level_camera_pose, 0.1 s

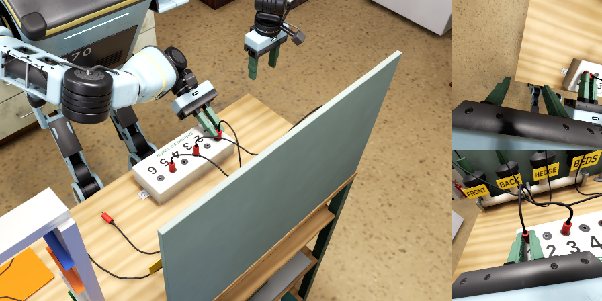R 10 910 838, 60 50 -62, -72 1 -69, 13. L 127 824 987, -1 100 -1, -72 -1 -69, 66. Camera 981, 3 76 65, 100 -4 0
R502727460560550438428501431013 L532706497499600499428499431066

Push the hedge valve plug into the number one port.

R502727459560550437428501431025
